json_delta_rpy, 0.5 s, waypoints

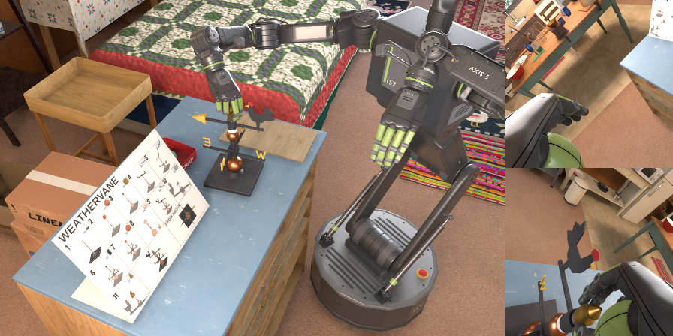R 509 -277 255, 1 2 -100, 6 100 2, 21, tips 15 29 124, 24 65 125, 7 65 125, -10 40 66, -21 39 60. L 383 179 389, 0 0 -100, -95 -31 0, 96, tips 15 12 123, 21 -106 124, 4 -106 125, -13 -107 122, -28 -104 102. Base. Camera 1077 638 1059, -42 -59 -69, -81 58 -1

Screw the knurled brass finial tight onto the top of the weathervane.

{"right": {"position": {"x": -0.7, "y": -0.4, "z": 0.2}, "rotation": {"roll": 0.2, "pitch": 0.6, "yaw": -18.0}, "grip": 0.02, "thumb": {"thumb_x": 2.1, "thumb_y": 19.8, "thumb_z": -6.6}, "index": {"index_x": -1.0, "index_y": -9.5, "index_z": -2.9}, "middle": {"middle_x": -1.0, "middle_y": -11.6, "middle_z": -4.0}, "ring": {"ring_x": 0.0, "ring_y": 0.3, "ring_z": -4.7}, "little": {"little_x": 0.8, "little_y": 1.1, "little_z": -5.3}}, "left": {"position": {"x": 0.0, "y": -0.5, "z": 0.1}}, "base": {"forward": -0.1, "left": 0.0, "turn_left": 0.0}}
